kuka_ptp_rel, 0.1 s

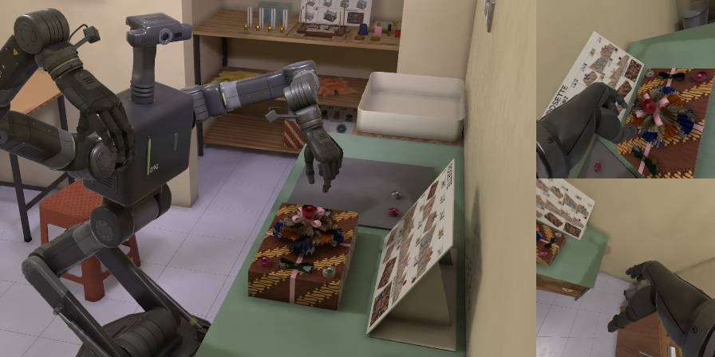R joints 19 125 28 74 120 -96 1, 353 -484 482, 0 0 -100, 100 0 0, 96, tips 15 -12 123, 21 106 124, 4 106 125, -13 107 122, -28 104 102. L joints 115 31 -87 97 81 -71 44, 547 42 216, 0 0 -100, -89 45 0, 24, tips 15 -20 124, 15 -74 125, 7 -43 74, -10 -41 65, -22 -39 59. Torso joints 199. Base. Camera 1149 -1321 977, -43 78 -45, 87 49 1

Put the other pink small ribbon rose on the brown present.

R: PTP_REL {A1 0.01, A2 0.09, A3 0.06, A4 -0.18, A5 0.05, A6 -0.09, A7 -0.08}
L: PTP_REL {A1 -0.06, A2 2.79, A3 -0.28, A4 -1.28, A5 1.69, A6 0.87, A7 -4.57}
